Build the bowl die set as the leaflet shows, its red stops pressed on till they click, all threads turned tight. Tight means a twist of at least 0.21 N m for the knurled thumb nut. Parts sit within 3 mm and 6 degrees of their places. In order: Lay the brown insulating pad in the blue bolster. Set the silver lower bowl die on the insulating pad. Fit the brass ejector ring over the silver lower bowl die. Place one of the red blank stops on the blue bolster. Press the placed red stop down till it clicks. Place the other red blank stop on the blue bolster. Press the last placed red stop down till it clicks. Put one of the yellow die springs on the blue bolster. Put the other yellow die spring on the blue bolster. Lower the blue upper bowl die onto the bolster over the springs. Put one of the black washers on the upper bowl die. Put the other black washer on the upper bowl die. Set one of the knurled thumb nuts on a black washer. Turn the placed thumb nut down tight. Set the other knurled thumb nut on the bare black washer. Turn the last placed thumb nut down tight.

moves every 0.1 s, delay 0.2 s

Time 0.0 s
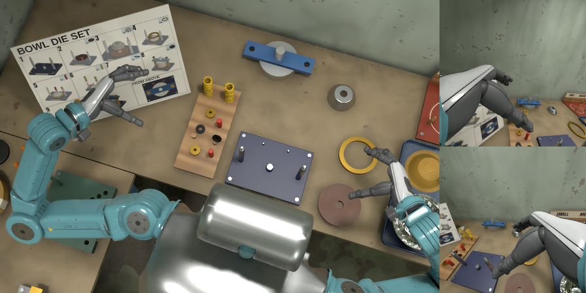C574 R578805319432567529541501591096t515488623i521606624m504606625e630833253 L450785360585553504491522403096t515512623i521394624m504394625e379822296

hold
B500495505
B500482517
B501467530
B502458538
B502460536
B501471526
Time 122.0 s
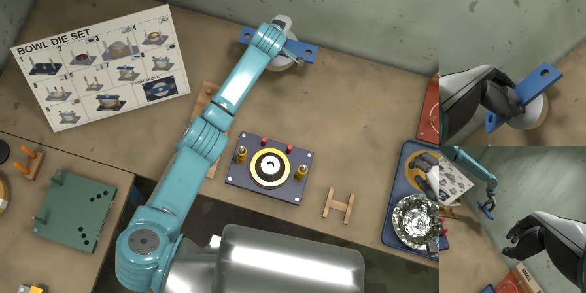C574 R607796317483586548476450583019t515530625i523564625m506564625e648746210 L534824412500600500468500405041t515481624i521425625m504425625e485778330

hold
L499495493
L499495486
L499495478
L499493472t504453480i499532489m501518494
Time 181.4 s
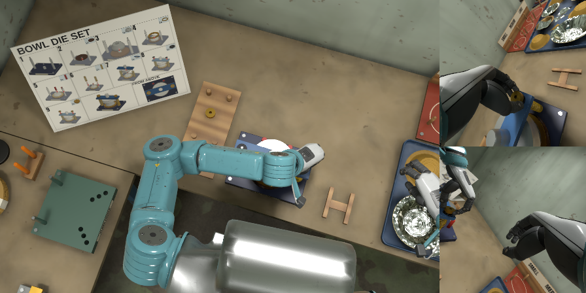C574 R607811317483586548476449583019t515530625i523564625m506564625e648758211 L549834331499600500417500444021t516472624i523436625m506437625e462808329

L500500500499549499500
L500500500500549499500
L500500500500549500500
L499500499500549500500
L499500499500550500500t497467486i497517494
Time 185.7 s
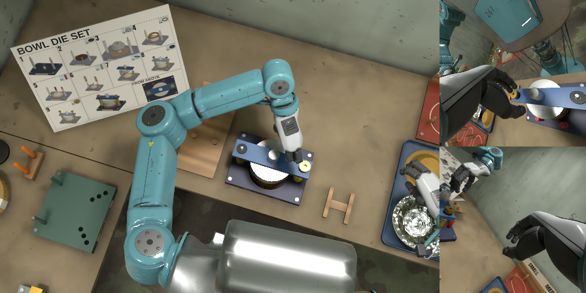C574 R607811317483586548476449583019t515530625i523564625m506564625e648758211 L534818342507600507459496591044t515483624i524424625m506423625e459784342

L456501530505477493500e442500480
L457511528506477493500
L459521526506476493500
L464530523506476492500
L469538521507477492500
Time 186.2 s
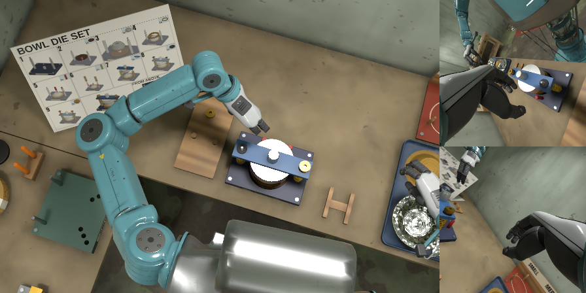C574 R607811317483586548476449583019t515530625i523564625m506564625e648758211 L510816358514596522424496565044t515483624i524424625m506423625e427783334

L473543518507477493500
L476545516506477493500
L478543514506479494500
L480540513505483495500
L484532511503490496500
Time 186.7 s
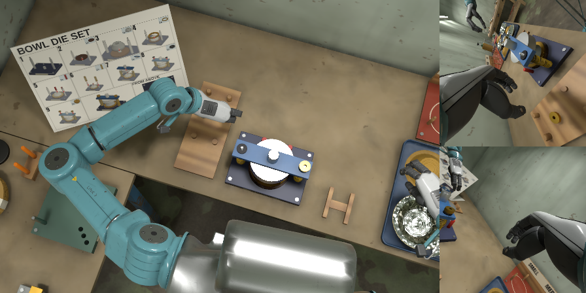C574 R607811317483586548476449583019t515530625i523564625m506564625e648758211 L494836370514591539403503526044t515483624i524424625m506423625e408787318

L489524508501495498500
L494513504
hold
hold
hold
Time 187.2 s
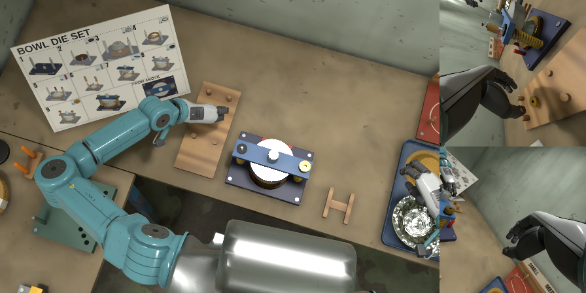C574 R607811317483586548476449583019t515530625i523564625m506564625e648758211 L486851375511588545401508509044t515483624i524424625m506423625e406790312

hold
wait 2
L501507505492500502500
L502514509483499504500
L503517511477499505500
L503517511476499506500
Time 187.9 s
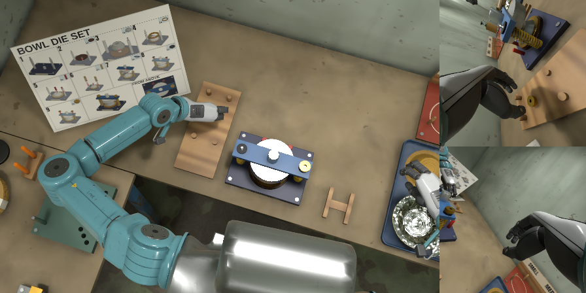C574 R607811316483586548476449583019t515530625i523564625m506564625e648758211 L486853376509592538401507508044t515483624i524424625m506423625e407791314

L503518510478499506500
L503520508482499504500
L502519505489500502500
L500515502
L499508501
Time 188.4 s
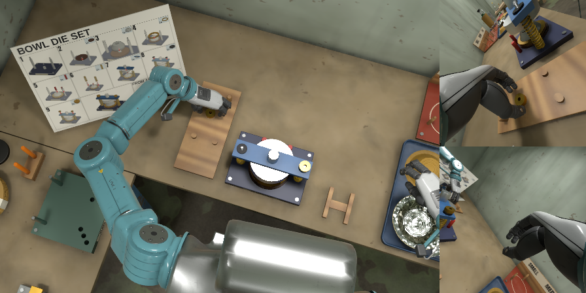C574 R607811317483586548476449583019t515530625i523564625m506564625e648758211 L488864380501600501400501505044t515483624i524424625m506423625e425798325

L499503500
Le498496501
hold
L500500500
Lt500497500i500503500m500502500
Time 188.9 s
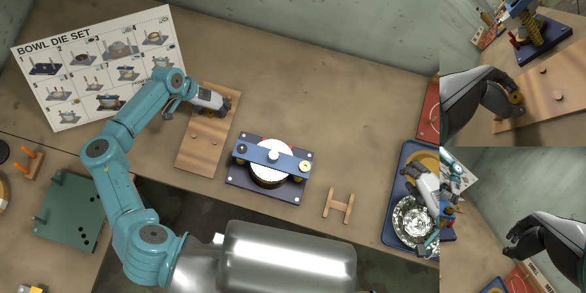C574 R607811317483586548476449583019t515530625i523564625m506564625e648758211 L487867380500600500400500506044t515483624i524424625m506423625e428799327

Lt500495500i500505500m500504500
Li500505500
Lt500496500i500505500m500504500
Lt500496500i500505500m500504500
Lt500496500i500505500m500504500
Lt500496500i500505500m500504500
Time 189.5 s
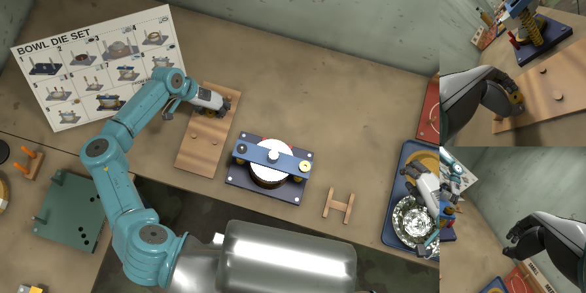C574 R607811317483586548476449583019t515530625i523564625m506564625e648758211 L487867380500600500400500506035t515478624i524429626m506427625e428798327

Lt500496500i500505500m500504500
Lt500499500i500503500m500504500
Lt500501500i500500499m500504501
Lm500504501
Lt500497500i500502500m500499500
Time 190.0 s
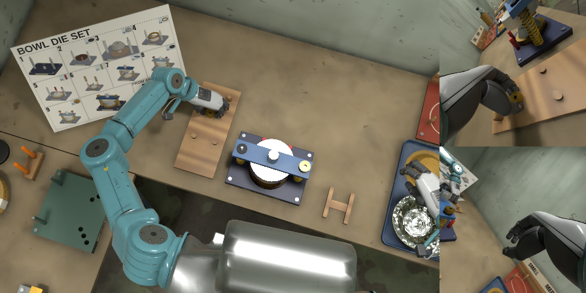C574 R607811317483586548476449583019t515530625i523564625m506564625e648758211 L487867380500600500400500506026t515475625i524435626m506433625e428798327

Lt500491499i500505500m500501499
Lt501486497i499507499m500503498
Li499507498m500505498
Lt501489497i499507498m500506498
Lt501490498
